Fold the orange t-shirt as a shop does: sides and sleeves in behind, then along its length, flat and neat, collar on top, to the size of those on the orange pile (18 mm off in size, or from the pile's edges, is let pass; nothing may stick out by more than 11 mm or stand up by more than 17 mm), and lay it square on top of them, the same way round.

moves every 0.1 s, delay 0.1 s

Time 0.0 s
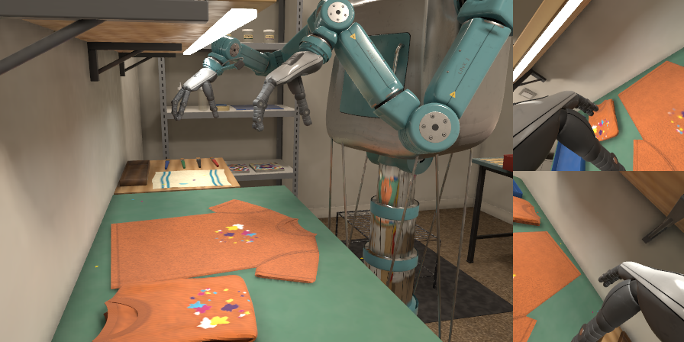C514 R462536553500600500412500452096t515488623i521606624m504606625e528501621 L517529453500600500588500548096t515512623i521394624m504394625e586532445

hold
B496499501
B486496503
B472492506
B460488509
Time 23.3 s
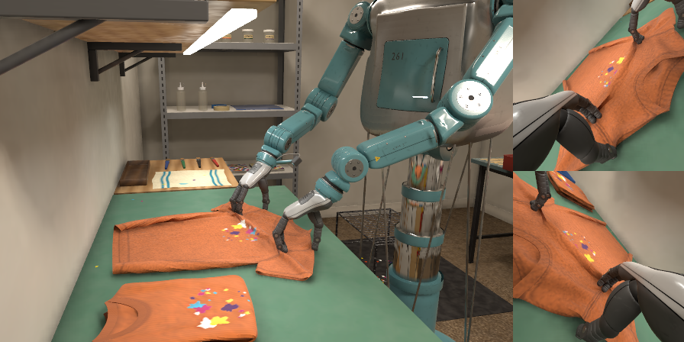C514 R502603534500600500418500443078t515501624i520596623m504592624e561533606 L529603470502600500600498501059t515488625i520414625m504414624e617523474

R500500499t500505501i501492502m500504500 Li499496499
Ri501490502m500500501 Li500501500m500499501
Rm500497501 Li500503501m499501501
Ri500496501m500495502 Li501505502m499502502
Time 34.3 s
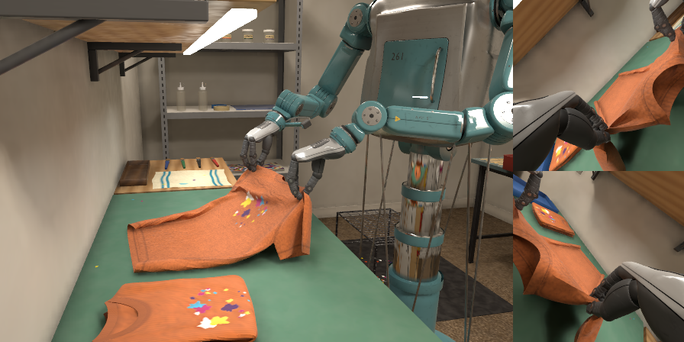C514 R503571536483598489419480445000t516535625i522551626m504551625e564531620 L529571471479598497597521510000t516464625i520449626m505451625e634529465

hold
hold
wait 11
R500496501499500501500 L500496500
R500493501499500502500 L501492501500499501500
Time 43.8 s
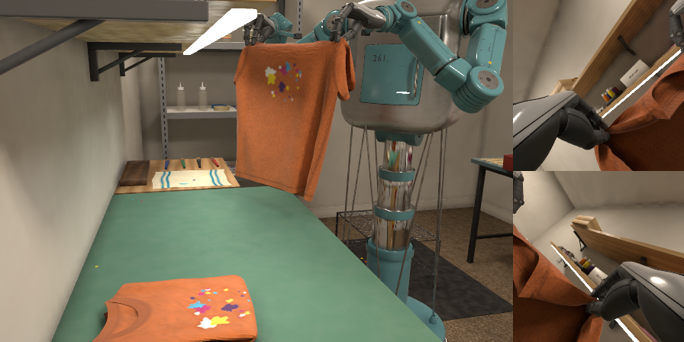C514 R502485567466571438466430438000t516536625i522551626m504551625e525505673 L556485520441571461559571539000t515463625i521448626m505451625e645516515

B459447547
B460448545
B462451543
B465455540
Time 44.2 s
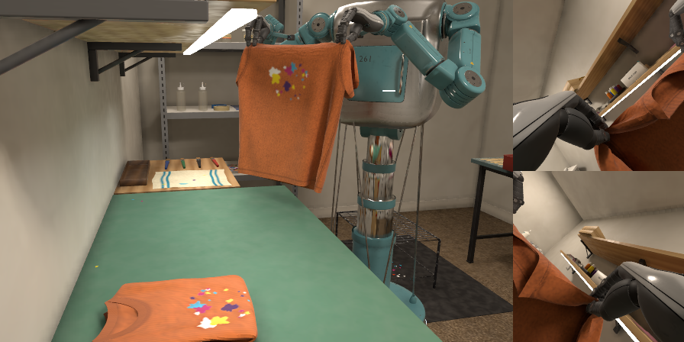C514 R503485578475571434475430434000t516536625i523551626m504551625e510505686 L562485539447571453553571547000t515463625i521448626m505451625e652516547

B468459537
B471463533
B475469528
B479475523
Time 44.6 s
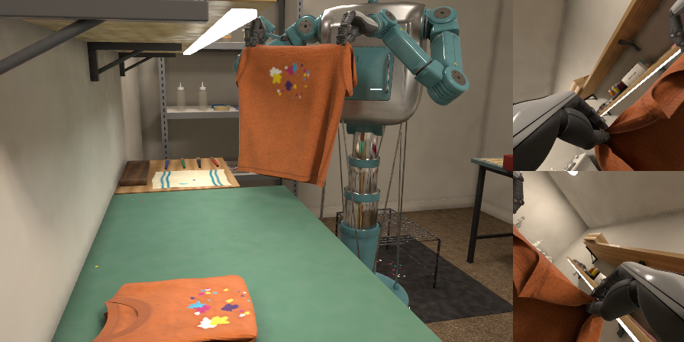C514 R502485586483571432482429431000t516536625i523551626m504550625e497505695 L566485553452571448547571552000t515463625i521448626m505451625e654516573

B484481517
Rm501490495 B489487511
B495493506
hold
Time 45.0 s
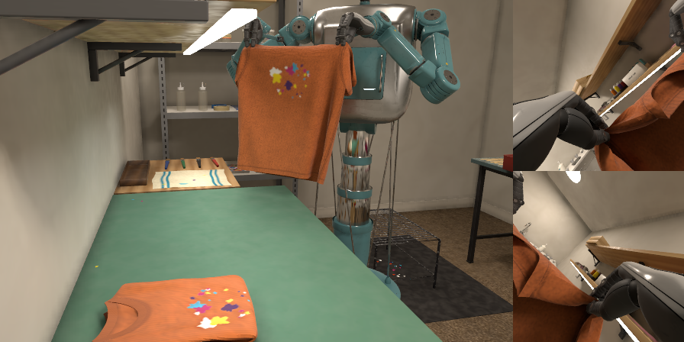C514 R502485590486571431485429431000t516536625i523551626m503550625e490505699 L566485560455571445545571555000t515463625i521448626m505451625e654516586

hold
hold
hold
hold
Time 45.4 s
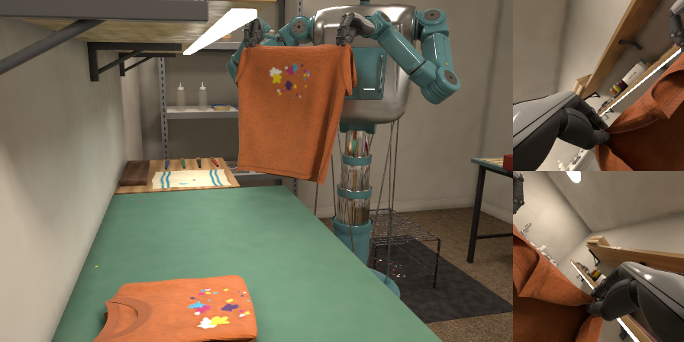C514 R502485589486571431486430431000t516536625i523551626m503550625e490505698 L567485560455571445545571555000t515463625i521448626m505451625e653516586

hold
hold
hold
hold
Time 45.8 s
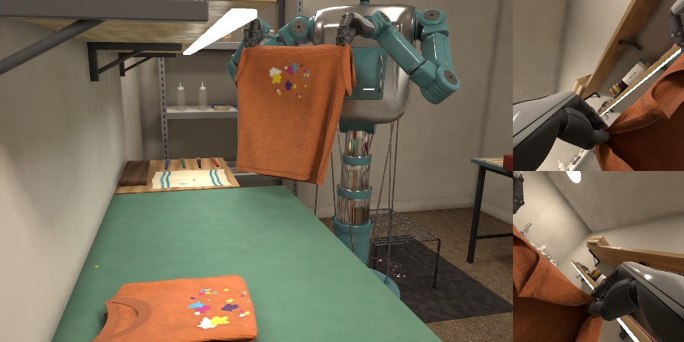C514 R502485589486571431486430431000t516536625i523551626m503550625e490505699 L567485560455571445545571555000t515463625i521448626m505451625e653516586

hold
hold
hold
hold
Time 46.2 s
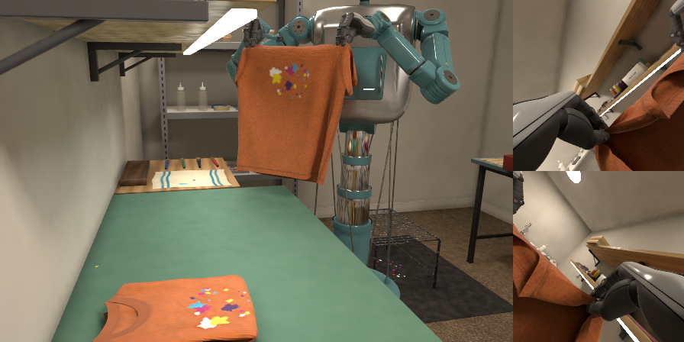C514 R502485589486571431486430431000t516536625i523551626m503550625e490505699 L567485560455571445545571555000t515463625i521448626m505451625e653516586

hold
hold
hold
hold
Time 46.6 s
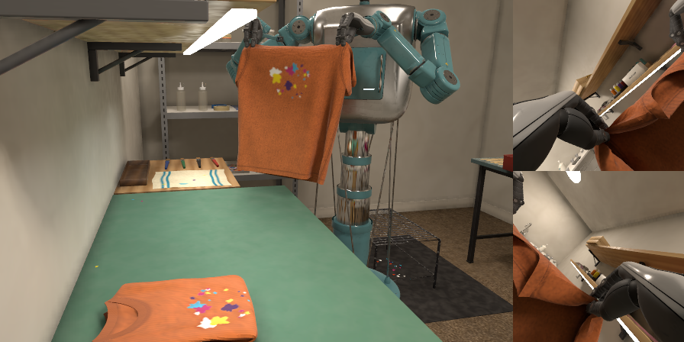C514 R502485589486571431486430431000t516536625i523551626m503550625e490505699 L567485560455571445545571555000t515463625i521448626m505451625e653516586

hold
hold
hold
hold
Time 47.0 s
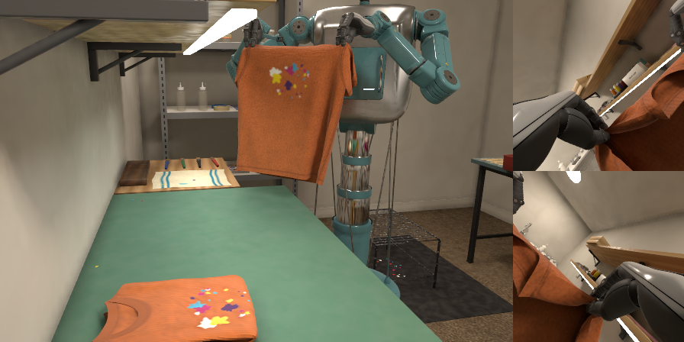C514 R502485589486571431486430431000t516536625i523551626m503550625e490505699 L567485560455571445545571555000t515463625i521448626m505451625e653516586

hold
hold
hold
hold
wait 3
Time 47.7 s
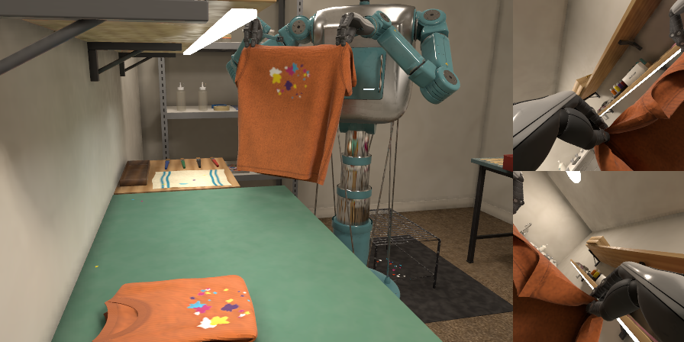C514 R502485589486571431486430431000t516536625i523551626m503550625e490505699 L567485560455571445545571555000t515463625i521448626m505451625e653516586

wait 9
R497501503 L497501505e497498499
R493501507499499500500 L494502510500499500500e494496498
R491502509498499500500 L493502513500498500500e492494496
R490502510498499500500 L493502514e490496499
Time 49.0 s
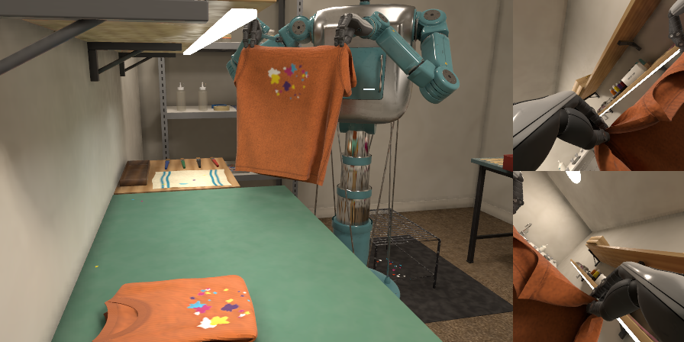C514 R501485590486571430486429431000t516536625i523551626m503550625e490505701 L565486562455571445545571555000t515463625i521448626m505451625e652515586

R490502509498499500500 L492503514501498500500e487500503
R490502509498499501500 L491503514
R489503510498499501500 L491503514500498499500
R488503510498499501500 L491504515500498499500
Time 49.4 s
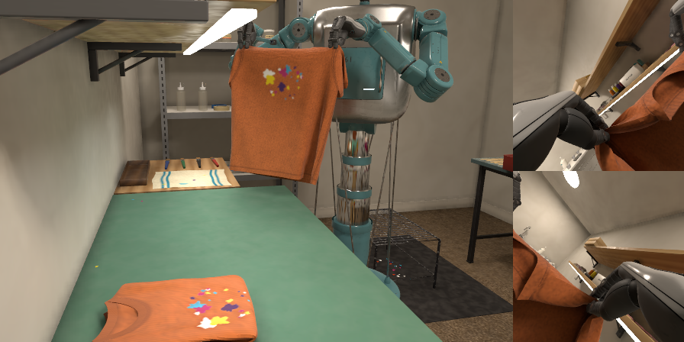C514 R496486594487568428487427433000t516536625i523551626m503550625e492504709 L562487568457571445543570557000t515463625i521448626m505451625e647515587

R488503510497499500500 L490504515500498500500
R488503510497499500500 L490504515501498500500
R488503509498499500500 L491504515501498499500
R488504508498499501500 L491505515501498499500
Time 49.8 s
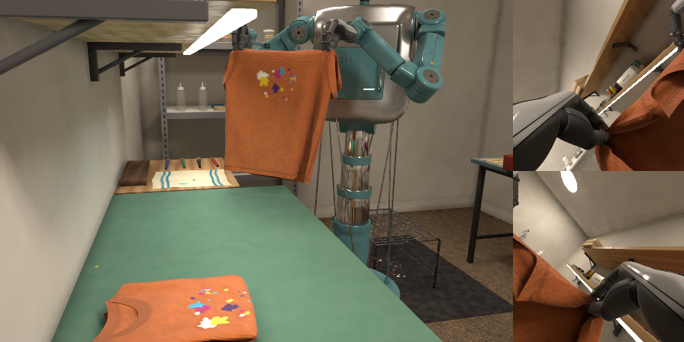C514 R491487599488565425489424435000t516536625i523551626m503550625e495504716 L558488574459572444542570558000t515463625i521448626m505451625e641516590

R489504507497499501500 L490505514500498500500
R489504507497499500500 L490505514500497500500e487495502
R488505507497498500500 L491505513e488489496
R489505506497498501500 L491505512501498499500e488487494
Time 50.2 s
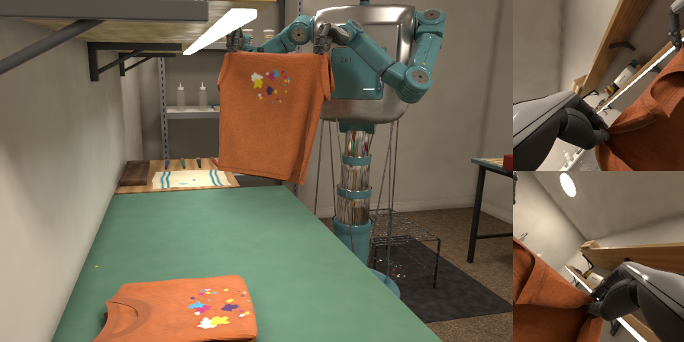C514 R487489602489563423490422438000t516536625i523551626m503550625e497502722 L554491581461572442540569560000t515463625i521448626m505451625e634515593

R489505505497498501500 L491506511501497499500e488487496
R489505504497498500500 L491506511501497500500e488487497
R489505504497499500500 L492506510501497500500e489489499
R490506503496499500500 L493506508501497499500e489492501
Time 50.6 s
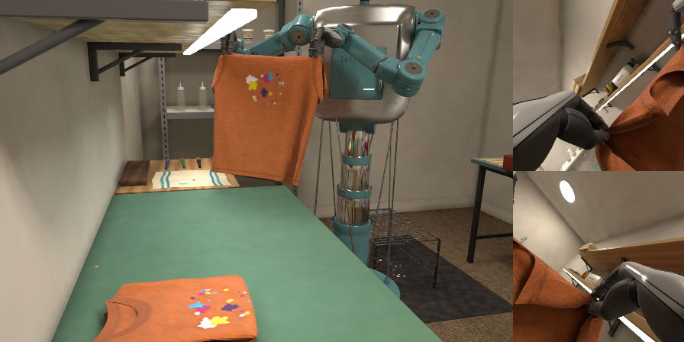C514 R482491604491559420493419441000t516536625i523551626m503550625e496495727 L550493586464573442538569562000t515463625i521448626m505451625e629510591

R490506502496498501500 L493506507e490494502
R490506501497498501500t503533485 L493506506500497500500e491495502
R491506499497499501500 L494506504501497500500e491494502
R491506498496499500500 L495507503501497499500e493494501
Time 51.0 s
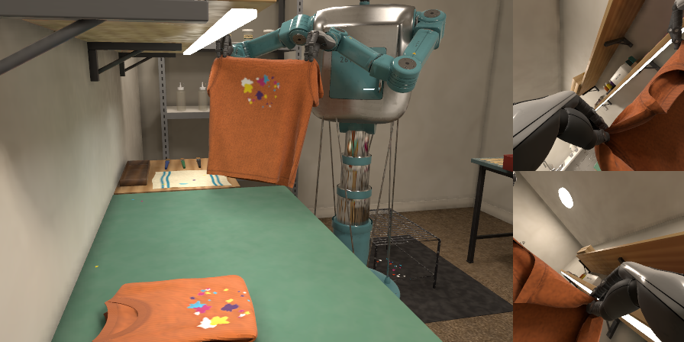C514 R478493605493555417495416446000t517536625i523551626m503550625e493485729 L547496589467573441536568564000t515463625i521448626m505451625e625507592

R491506497496498500500 L496507501501497499500e495495500
R492507497497498501500 L497507499e496495499
R494507495498498500500 L498508497500498500500e499496497
R495507492e494500489 L498508494500498500500e501496497
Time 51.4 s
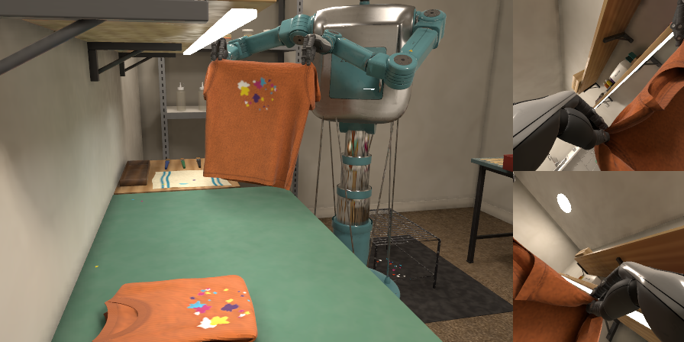C514 R474496604494550414497413450000t517536625i523552626m503550625e490481726 L545499589470574440534567566000t515463625i521448626m505451625e623505592

R496507488499499500500e493500487 L499507492500498500500e503498497
R498508486499499500500e491497484 L500508490
R499508484499498500500e489492481 L500508488500499500500
R500508483e488486478 L500508487500498500500
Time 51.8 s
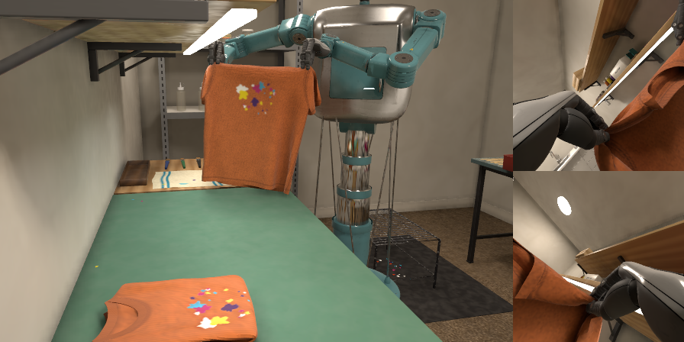C514 R473499599497548413498412452000t517536625i523552626m503550625e487480720 L545502586471574439532567567000t515463625i521448626m505451625e624504591

R500507485499499500500e490488479 L501507488e505498495
R499506488 L501506490e505494492
R499505489 L501505491e504493492
R500506486499499501500 L500505489500499500500e504495494
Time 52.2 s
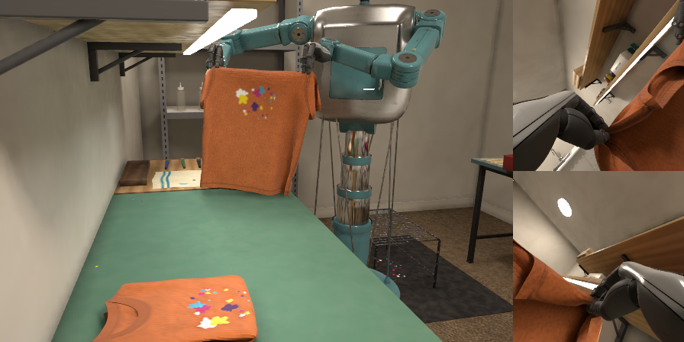C514 R473502593498547412498412453000t517536625i523552626m503550625e483477712 L545505581472574439531567567000t515463625i521448626m505451625e626503588

R501508483 L500507486501498500500
R500509481499498500500 L500508484
R500509481 L500509484500499500500
R499508482500499500500 L500509485500498500500
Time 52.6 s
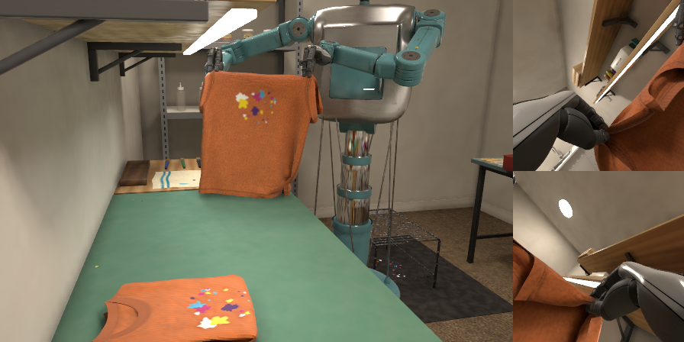C514 R473505586499546411500411454000t517536625i523552626m503550625e484488707 L545508575473574439529567568000t515463625i521448626m505451625e628503587

R499508483500499500500 L499508486
R498507483501499500500 L499507487501499499500
R498508483 L499508486e503495495
R497508484501499500500 L498508486e502489492
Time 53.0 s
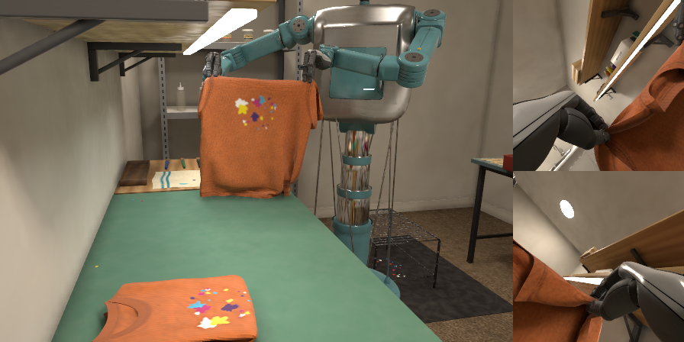C514 R472509578501546411501411454000t517536625i523552626m503550625e484493700 L544512569475575439528566569000t515463625i521448626m505451625e630504586

R497508484501499500500 L498508486501499500500e502491493
R497507484502500500500 L498507486e502496496
R497507484502500500500 L498508486
R497507484 L498507486501500500500
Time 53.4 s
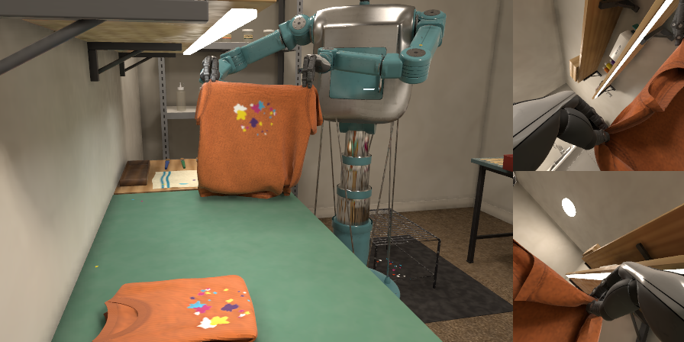C514 R471512571502548412501412452000t517536625i523552626m503550625e484496692 L543515563476576439528565570000t515463625i521448626m505451625e630500583

R497507485501499501500 L498507486501499499500
R497507485 L498507487501499499500
R497507485501500500500 L498507487
R497507486501500500500 L498507487501499500500
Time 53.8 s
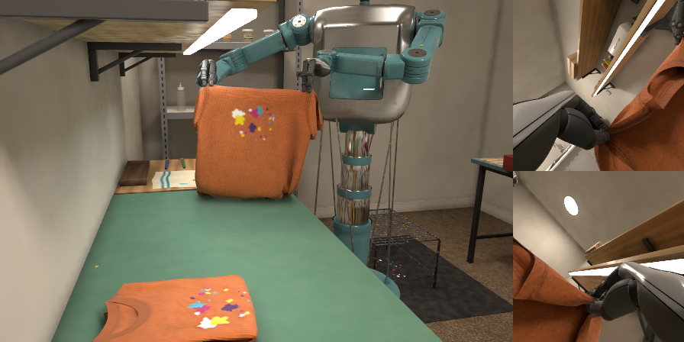C514 R470515564503549413502413451000t517536625i523552626m503550625e484497684 L542518557477577440528564571000t515463625i521448626m505451625e631501583

R497506486501499500500 L498507487
R497506486501499500500 L497507488501500500500
R497506487 L498506488
R497506487501500500500 L498506488501499500500
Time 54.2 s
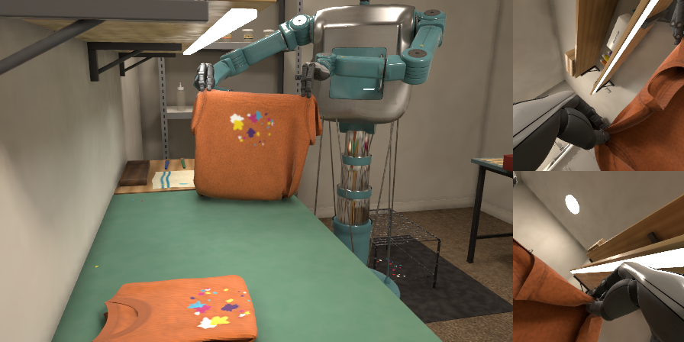C514 R469519558504551414502414449000t517536625i523552626m503550625e486498677 L541521552478577441527563572000t515463625i521448626m505451625e631501583

R497505488501500500500 L498506488
R497506488 L498505489e498496499
R498505489501500500500 L498505490
R498505490 L498505491501500499500
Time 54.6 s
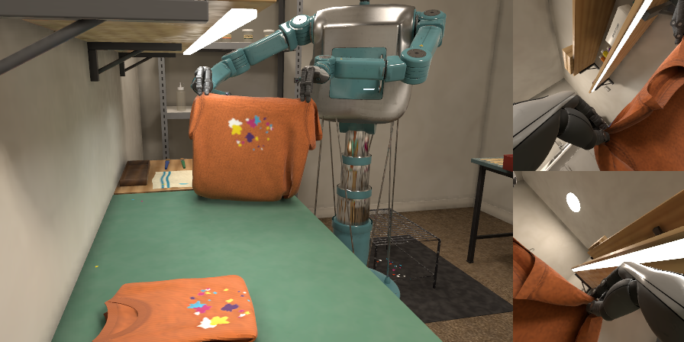C514 R468521553504552414503414448000t517536625i523552626m503550625e487498669 L540524547478578441527563573000t515463625i521448626m505451625e630500584

R497505490501500500500 L498505491
R497504491 L498503491
R498503492 L499503492500499500500
R499502494 L499502495
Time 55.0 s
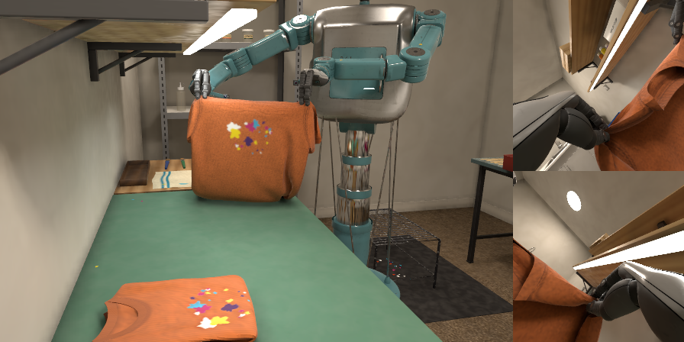C514 R466523549505553415503415447000t517536625i523552626m503550625e489498663 L539526543479579442527562574000t515463625i521448626m505451625e629500584

hold
R500500500 L500500500
hold
hold
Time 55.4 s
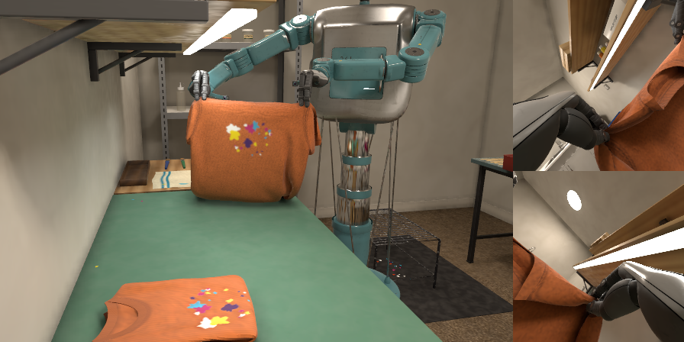C514 R466524547505553415503415447000t517536625i523552626m503550625e490498661 L539527541479579442526562574000t515463625i521448626m505451625e629500584

R500500500501499500500
hold
R499499500500500501500
hold
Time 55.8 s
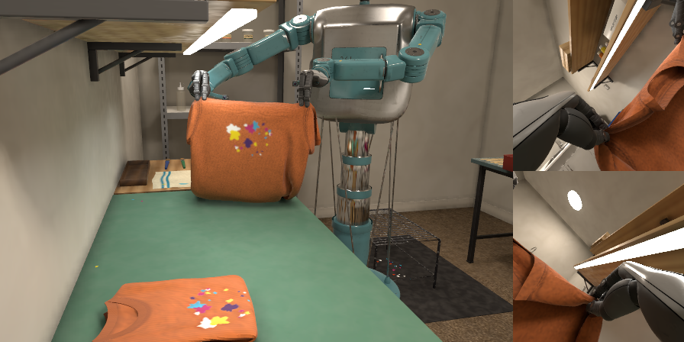C514 R466524547505553416503415447000t517536625i523552626m503550625e490497661 L539527541479579442526562574000t515463625i521448626m505451625e629500584

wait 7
R500500500
hold
hold
Re498502501 Le501501498
Re496503503 L500499500e501503497
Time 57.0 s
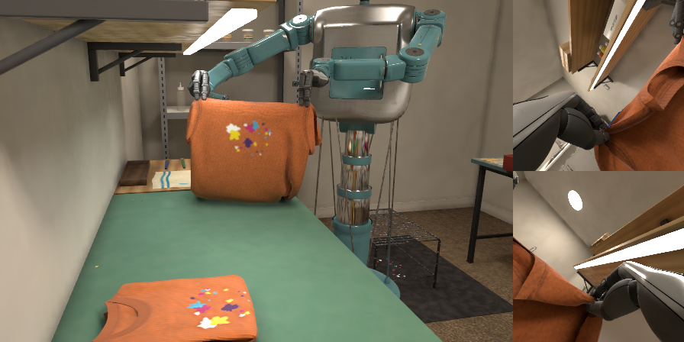C514 R466524547505553415503415447000t517536625i523552626m503550625e490497661 L539527541479579442526562574000t515463625i521448626m505451625e629500584

Re495505504 Le501505496
Re495505504 Le501506496
Re495506505 Le501507496
Re494507505 Le500508495
